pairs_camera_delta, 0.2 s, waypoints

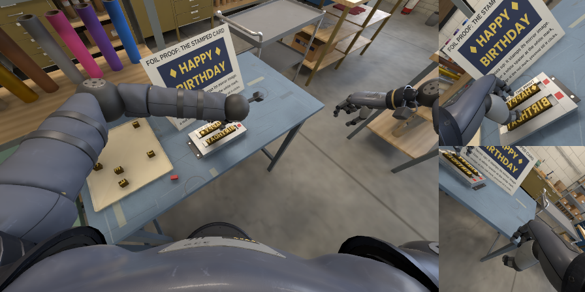R 456 -101 612, -3 49 87, -62 -70 37, 21, tips 15 22 125, 15 72 126, 7 43 74, -10 40 66, -21 39 59. L -6 -90 649, -3 48 88, 54 75 -39, 21, tips 15 -21 125, 15 -72 126, 6 -43 74, -10 -40 66, -21 -39 60. Base. Camera 600, 0 -52 -85

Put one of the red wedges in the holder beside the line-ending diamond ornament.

R: position x=-1 y=+0 z=-1 rotation rx=+0.0 ry=-0.2 rz=-0.5 grip=+1 thumb thumb_x=+0 thumb_y=+0 thumb_z=+0 index index_x=+0 index_y=+0 index_z=+0 middle middle_x=-1 middle_y=+0 middle_z=+0 ring ring_x=+0 ring_y=+0 ring_z=-1 little little_x=+0 little_y=+0 little_z=+0 | L: position x=-70 y=+9 z=-6 rotation rx=-0.2 ry=-0.9 rz=-1.6 grip=+1 thumb thumb_x=-1 thumb_y=+1 thumb_z=+0 index index_x=+0 index_y=+0 index_z=-1 middle middle_x=+0 middle_y=+0 middle_z=+0 ring ring_x=+0 ring_y=+0 ring_z=+1 little little_x=+0 little_y=+0 little_z=+0 | base forward=+0 left=+0 turn_left=+0.0
